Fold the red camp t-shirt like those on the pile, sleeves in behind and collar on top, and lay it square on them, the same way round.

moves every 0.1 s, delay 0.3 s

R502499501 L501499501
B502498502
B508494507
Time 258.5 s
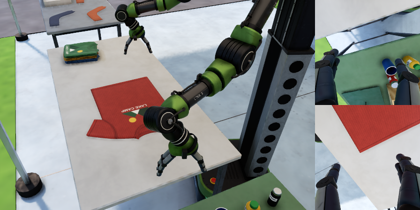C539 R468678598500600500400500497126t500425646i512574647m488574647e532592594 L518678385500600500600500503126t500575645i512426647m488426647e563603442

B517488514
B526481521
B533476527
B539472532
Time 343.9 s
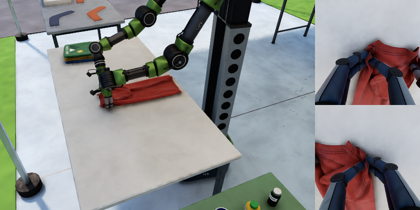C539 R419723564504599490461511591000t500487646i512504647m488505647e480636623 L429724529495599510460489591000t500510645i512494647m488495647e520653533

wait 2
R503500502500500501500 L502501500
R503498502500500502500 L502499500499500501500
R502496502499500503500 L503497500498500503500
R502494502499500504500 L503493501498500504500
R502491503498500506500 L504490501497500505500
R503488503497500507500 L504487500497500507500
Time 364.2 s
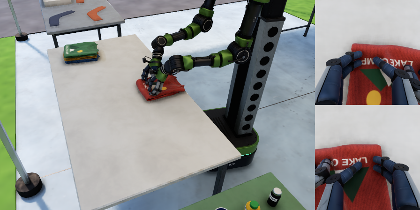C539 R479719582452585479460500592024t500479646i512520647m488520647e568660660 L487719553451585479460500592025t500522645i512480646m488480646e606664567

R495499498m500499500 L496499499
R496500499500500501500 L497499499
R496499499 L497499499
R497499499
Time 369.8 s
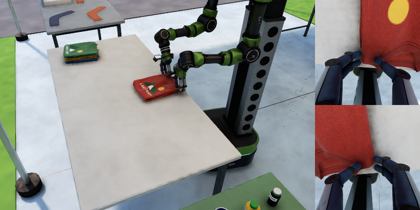C539 R510723607500600500460500592028t500477646i512522647m488522646e577663668 L529723567500600500460500592028t500523645i512478647m488478646e620665570

R500504501t500498501 L502503500t500502501
R500503501
Lt500503502
R501502501 L502502500
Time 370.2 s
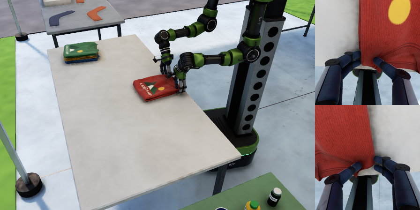C539 R510724607500600499460501592027t500478645i512522647m488522646e577663668 L528724567499600501460499592027t500522644i512478647m488478646e619665570

Rt500497501
Lt500503502
R501502501t500497502
L501502500t500504501
Lt500504501
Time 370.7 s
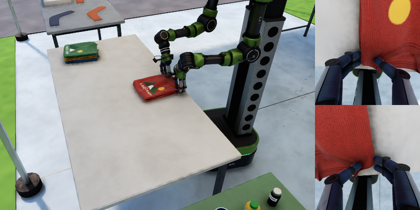C539 R510723607500600499460501592028t500477645i512522647m488522646e577663668 L528724567499600501460499592027t500522646i512478647m488478646e620665570

hold
Rt500497501 Lt500504501
Rt500496501
hold
Lt500504501
hold
Rt500503500i500496500m500496500 Lt500498501i500504500m500504500
R501502500t500505500i500495500 L501502501t500495500i500505500
R502502499i500495500m500496500 L501502502m500504500
R502502499t500505500i500495500m500496500 L501502503t500494500i500505500m500504500
R502502498t500505500i500495500m500496500 L500502503t500495500i500505500m500504500
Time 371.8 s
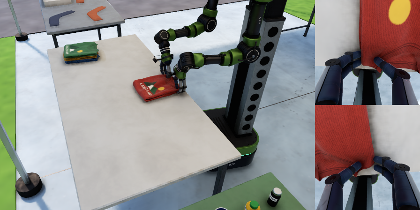C539 R510723607500600499460501592024t500478645i512520647m488520646e577663668 L528723567499600501461499592025t500522646i512480647m488480646e619665570

R502502498t500505500i500495500m500496500 L500502503t500495500i500505500m500504500
R502503498t500504500i500495500m500496500 L500502503t500495500i500505500m500504500
R502502498t500504500i500495500m500496500 L500502503t500495500i500505500m500504500
R502502498t500504500i500494499m500496500 L500502503t500495500i500505500m500504500
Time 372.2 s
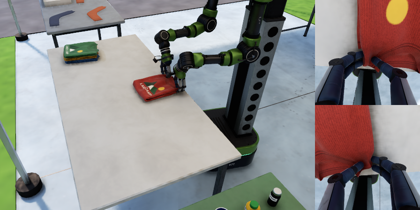C539 R510723606500600499460501592015t500483645i512516647m488516646e577663667 L528724568499600501461499592015t500517645i512485647m488484646e619665570

R502502498i500494499m500495500 L500502503t500496500i500505500m500505500
R502502498t500504500i500494499m500495500 Lt500496500i500505500m500505500
Ri500495500m500495500 L501502502t500496500i500506500m500505500
R502503500t500504501i500494500m500495500 Lt500500501i500506499m500505500
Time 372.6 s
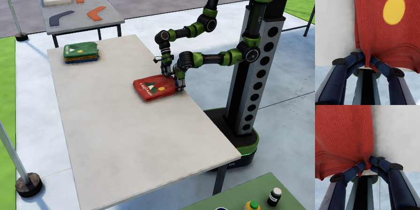C539 R511723605500600499460500592007t500488645i512511647m488512646e577663667 L528724569499600500460499592005t500512645i512490647m488488646e619665570

Rt500499500m500495500 Lt500501500i500507499m500506500
R501502501t500498500i500495499m500494500 L501503500500500499500i500508499m500507499
Ri500497499m500494500 Lm500508499
Rt500501500i500496498m500498499 Lt500499500i500503499m500503499
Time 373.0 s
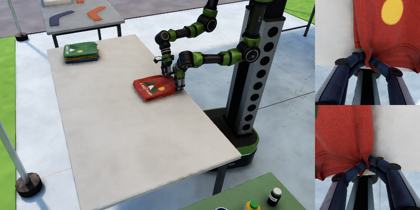C539 R511723605500600499460500592001t500490646i512509648m488508647e577663667 L527723569499600500460500592001t500510646i512492648m488491648e619665570

Rt500513495i500488495m500491495 L502502501t500486494i500511494m500511494
Rt500524488i500479490m500483490 Lt500475487i500519489m500519489
Rt500530481i500474485m500477485 Lt500468481i500526485m500525485
Rt500529482m500477486 Li500525485
R502502500
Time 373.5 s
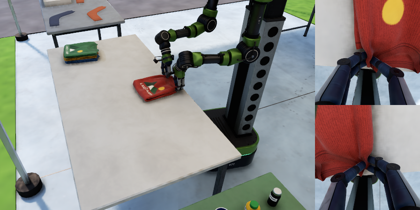C539 R511723605500600500460500592001t500488645i512508647m488505647e577663667 L527723569500600500460500592000t500512646i512495648m488494648e619665570

Lt500471482
hold
R501501500 L501501500
R501498500500500499500 L501498500500500499500
R501495500501500498500 L501495499500500498500
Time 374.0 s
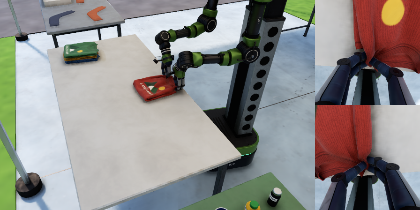C539 R511724605500600500460500592000t500490644i512506647m488505646e577663667 L527724569500600500460500592000t500510645i512496647m488496646e619665570

R500489500502500496500 L501489499501500496500
R500484500502500495500 L500485499502500495500
R499480500503500493500 L499480499503500494500
R499479499504500492500 L499478499503500492500
R498479499504500492500 L498479499503500491500
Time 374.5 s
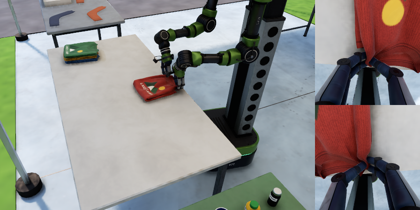C539 R511721605503600501460500592000t500490644i512506647m488505647e576663666 L528721569503600501460500592000t500509644i512496647m488496646e618665570

R498482499504500492500 L497482499503500491500
R497485499503500492500 L498486498503500492500
R497489498503500493500 L498489498503500494500
R496493498502500494500 L496493498502500495500
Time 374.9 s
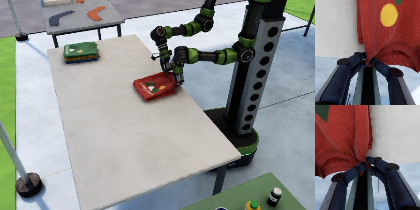C539 R510714604513599506460500592000t500491644i512505646m488504646e569660663 L527714569514599505460500592000t500509644i512496647m488496646e610665568

R494495497502500496500 L494495497502500496500
R492497496 L491497496
R490497494 L489497495
R489498494 L488498495
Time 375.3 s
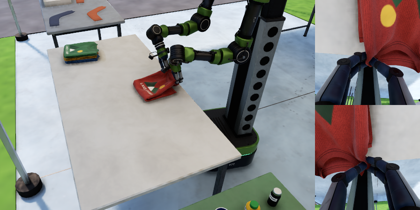C539 R509711603520598509460500592000t500491644i512505646m488504646e565659660 L526711568520598508460500592000t500509644i512496647m488496646e606664567

R489498495499500502500 L489499495499499502500
R491500496498500504500 L491500496498499504500
R493501497498500505500 L493501497497500505500
R495504497497500506500 L495503498497500505500
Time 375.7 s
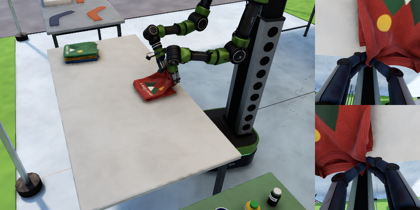C539 R505710601521597510460500592000t500491644i512505646m488504646e561657658 L522710566521597509460500592000t500509644i512496647m488496646e601663566

R496506498497500506500 L496506498498500506500
R497508498498500505500 L497508498498500506500
R498508499498500505500 L498508499498500505500
R499507499 L499506500
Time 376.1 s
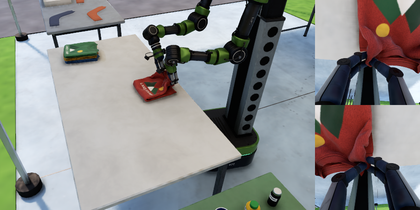C539 R502711600516599507460500592000t500491644i512505646m488504646e560656657 L519711565516599506460501592000t500509644i512497647m488496646e601663566

R500504500499500503500 L499504500499500502500
R500502500 L500502500
hold
hold
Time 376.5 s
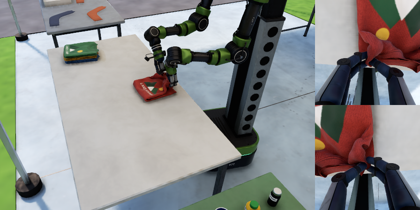C539 R501714599510599505460500592000t500491644i512505646m488504646e562657658 L518714564511599504460500592000t500509644i512497647m488496646e603664566

hold
R500496501500500499500 L500496500
R500492501 L500492500
R499486500500500498500 L499487500501500499500
R498482499501500498500 L498483499501500497500
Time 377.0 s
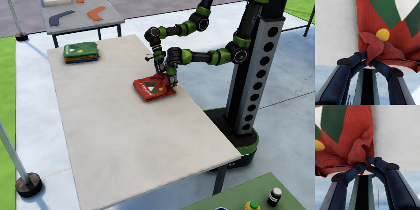C539 R501714599510599505460500592000t500491644i512505646m488504646e562657658 L518714564510599504460500592000t500509644i512497647m488496646e603664566

R496477499502500496500 L497477498501500496500
R495474498502500495500 L495473497502500495500
R493470497502500495500 L493470496502500495500
R491467496502500494500 L491468495503500495500
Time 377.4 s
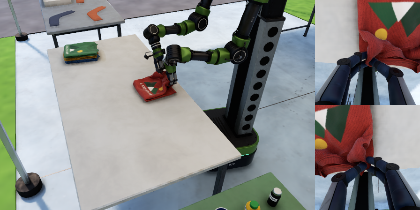C539 R501709599512599505460500592000t500491644i512505646m488504646e561657658 L517710564512599505460500592000t500509644i512497647m488496646e601663566

R488466495502500495500 L489467494502500495500
R487467495502500495500 L487467493502500495500
R485469494502500496500 L485468492502501496500
R483469493 L484469491
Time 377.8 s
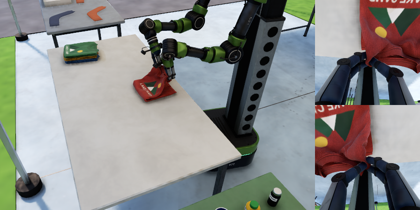C539 R498699598519598508460500592000t500491644i512505646m488504646e555654655 L514699562518598508460500592000t500509644i512497647m488496646e594662564

R480469491 L481470490
R478470489499500501500 L478470489
R475472488499500502500 L475471487499500502500
R473474487498500503500 L473474486498499503500
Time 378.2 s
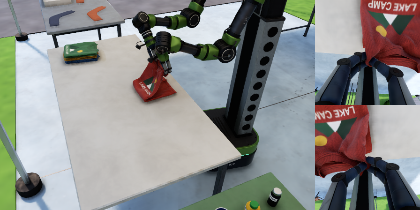C539 R492688595523597510460500592000t500491644i512505646m488504646e547648650 L509688559522597510461500592000t500509644i512497647m488496646e584659560

R472479487498500504500 L473479486498500504500
R472484486498500506500 L473485486497500505500
R472491486498500507500 L472491486497500506500
R472495486497500507500 L472495486497500507500
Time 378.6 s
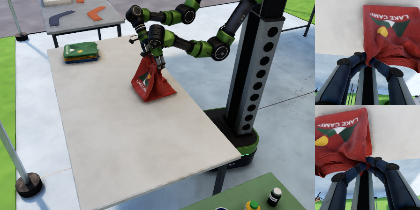C539 R483678590521597508460501592000t500491644i512505646m488504646e539640646 L499678554520598509460500592000t500509644i512497647m488496646e575654557

R471498486497500507500 L470498486497500508500
R470499486497500508500 L470499485497500508500
R470500486497500508500 L470500485497500508500
R471500486496500508500 L471500486497500508500
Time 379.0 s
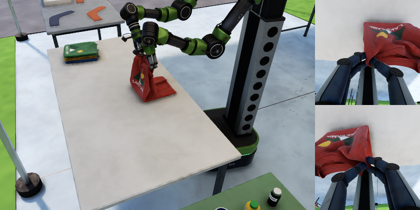C539 R471676584513599505460500592000t500491644i512505646m488504646e531631641 L487676548512599505461500592000t500509644i512497647m488496646e566648554

R474500488496500507500 L473500488497500507500
R476501489497500507500 L475500489497500507500
R479503491497500507500 L479503490497500507500
R482505491497500507500 L481505491497500506500
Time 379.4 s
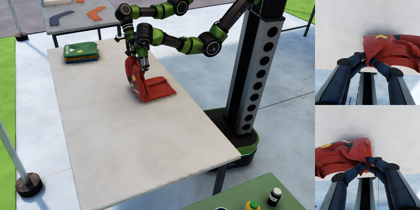C539 R461676579505600502460500592000t500491644i512505646m488504646e527625639 L478676543504600502461500592000t500509644i512497647m488496646e562645552

R485508493497500506500 L485508492497500505500
R488510494498500505500 L487510494498500505500
R490510495498500504500t500527484 L490511495498500504500
R493510496 L492511496498499504500
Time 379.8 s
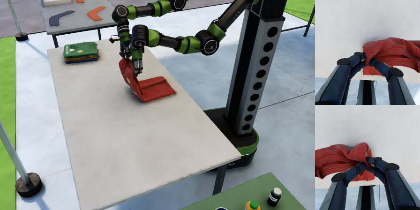C539 R453678575497600499460500592000t500491644i512505646m488504646e523617636 L469678539497600499461500592000t500509644i512497647m488496646e559642550

R495509498499500503500 L494509497
R497507500499500503500e489469494 L496508498499500503500
R500505501e493477497 L497506499
R502502502499501502500e493481496 L499504500
